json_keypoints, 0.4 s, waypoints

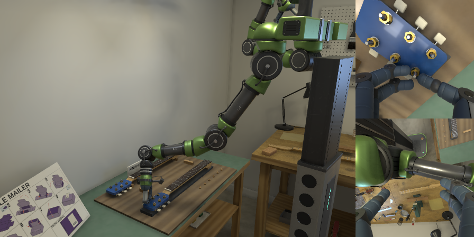R 222 -273 1747, -17 4 -98, 99 0 -17, 90, tips 0 -54 146, 12 53 147, -12 53 147. L 477 543 914, 4 -5 -100, -66 75 -7, 7, tips 0 13 129, 12 -15 131, -12 -8 128. Base. Camera -456 1314 1672, 66 -70 -27, -72 -69 1
{"right": {"points": [242.4, -277.7, 1865.5, 167.7, -272.8, 1756.8, 276.0, -272.4, 1737.9], "thumb": [0.0, -54.0, 145.8], "index": [11.5, 53.0, 146.8], "middle": [-11.5, 53.0, 146.8]}, "left": {"points": [472.3, 549.5, 1033.4, 468.4, 553.1, 912.7, 486.5, 532.8, 914.6], "thumb": [0.0, 12.9, 128.5], "index": [11.5, -15.3, 131.2], "middle": [-11.5, -7.7, 127.9]}, "base": [0.0, 0.0, 0.000]}

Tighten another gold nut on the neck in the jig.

{"right": {"points": [242.2, -277.8, 1865.5, 167.4, -272.8, 1756.8, 275.9, -272.5, 1737.9], "thumb": [0.0, -54.3, 145.8], "index": [11.5, 52.6, 146.8], "middle": [-11.5, 52.6, 146.8]}, "left": {"points": [470.2, 549.0, 1043.7, 466.5, 554.1, 923.0, 486.8, 532.7, 925.1], "thumb": [0.0, 13.9, 129.5], "index": [11.5, -13.2, 131.2], "middle": [-11.5, -12.6, 130.0]}, "base": [0.0, -0.1, 0.000]}
